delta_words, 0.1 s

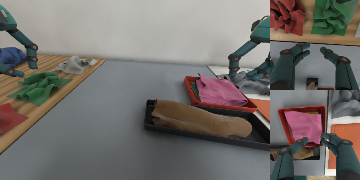R 332 141 263, -3 100 0, 98 3 -19, 36, tips 0 -27 145, 12 26 146, -12 26 147. L -306 115 246, 0 100 -1, 17 1 99, 27, tips 0 23 146, 12 -22 146, -12 -21 146. Base. Head 12 38. Camera 248, 0 62 79, 100 0 0

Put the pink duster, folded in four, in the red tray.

R left 5 up 11 near 1 tipright 1 open 1t500500500i500501500m500500500 L right 0 open 1t500501500i500500500m500500500
